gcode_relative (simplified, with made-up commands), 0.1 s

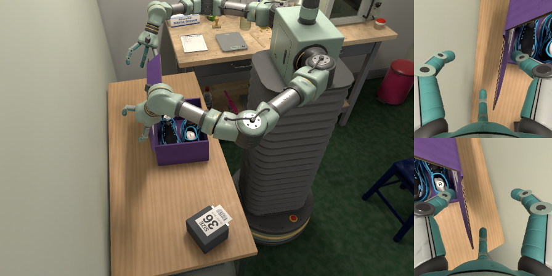R 681 -180 1154, 40 46 -79, 80 -60 6, 110, tips 0 -62 147, 55 32 147, -54 32 146. L 686 196 1153, 39 -47 -79, -82 -57 -6, 110, tips 0 63 147, 55 -32 147, -54 -32 147. Base. Camera 563 1059 1941, -10 -68 -72, -99 15 -1

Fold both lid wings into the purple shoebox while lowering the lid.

T1 G91 G1 X-0.3 Y-0.8 Z0.4 A1.4 B2.0 C-3.2 S109.5
T2 G91 G1 X-0.1 Y1.6 Z-0.1 A-1.7 B2.4 C3.7 S109.0
